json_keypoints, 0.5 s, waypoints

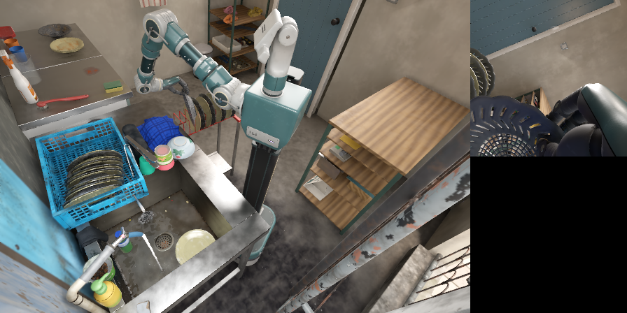R -93 -502 483, -36 58 -73, -88 6 48, 0, tips 16 43 123, 21 58 124, 3 50 125, -12 49 122, -28 52 110. Base. Camera 771 194 1251, -61 -26 -75, -48 87 9
{"arm": {"points": [-50.1, -571.9, 570.3, -84.0, -502.7, 477.8, -101.5, -501.4, 487.3], "thumb": [15.6, 43.1, 123.0], "index": [21.4, 57.6, 124.4], "middle": [3.2, 49.9, 125.4], "ring": [-12.4, 49.4, 121.9], "little": [-28.0, 51.8, 109.5]}, "base": [0.0, 0.0, 0.000]}

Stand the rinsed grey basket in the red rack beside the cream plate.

{"arm": {"points": [-116.1, -627.3, 561.4, -166.8, -583.6, 461.2, -184.5, -585.8, 471.3], "thumb": [8.6, 63.2, 113.0], "index": [20.7, 46.5, 120.1], "middle": [5.9, 32.9, 114.4], "ring": [-12.4, 50.5, 122.0], "little": [-27.9, 51.8, 109.5]}, "base": [0.4, -0.4, 0.001]}
